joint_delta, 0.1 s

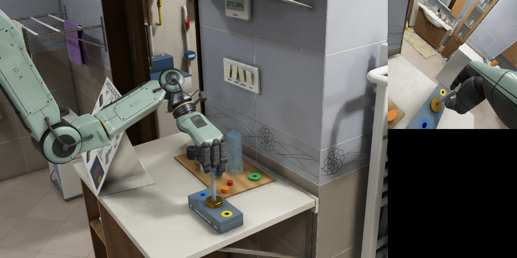R joints -6 11 96 -43 -101 78, 564 -91 153, 1 -9 -100, 13 -99 9, 14, tips 18 33 149, 21 80 150, 8 52 84, -13 50 75. Torso joints 838. Base. Camera 6 -1056 753, 43 81 -39, 87 -49 -7

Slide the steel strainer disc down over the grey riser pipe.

R503486522506522464499t500500500i500500500m500500503r500499505 B500500500
